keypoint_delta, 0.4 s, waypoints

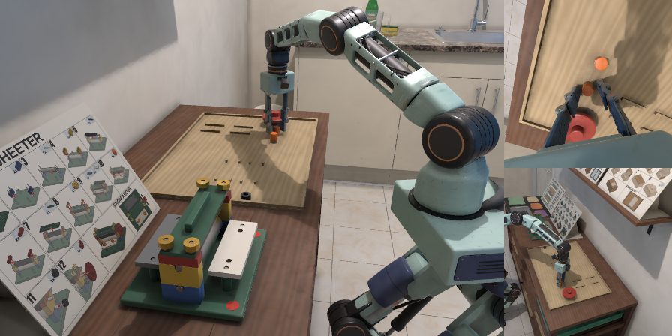R 79 506 1369, 0 100 1, -88 0 -48, 42. Base. Camera 548, 0 44 90, 100 1 0

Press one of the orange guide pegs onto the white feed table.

R500500500472500485528500515 B500500500
